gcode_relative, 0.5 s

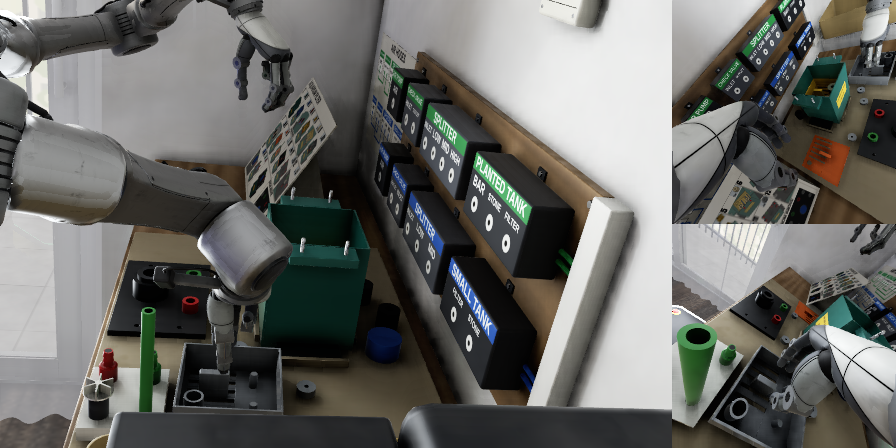R 539 -196 94, 0 0 -100, 3 100 0, 42, tips 14 22 134, 25 79 136, 6 80 136, -11 44 71. L 572 269 316, -7 5 -100, -82 57 9, 42, tips 14 -21 134, 26 -79 135, 7 -80 136, -11 -43 71. Base. Camera 516 -941 623, 18 90 -40, 98 -13 14

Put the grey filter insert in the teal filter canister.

T1 G91 G1 X-0.9 Y1.1 Z-16.2 A0.0 B0.0 C0.0 S36.5
T1 M100 (thumb) 0.6 2.4 1.0
T1 M100 (index) 0.0 -4.4 0.0
T1 M100 (middle) 1.0 -3.7 0.0
T2 G91 G1 X0.0 Y0.0 Z0.0 A0.0 B0.0 C0.0 S41.6
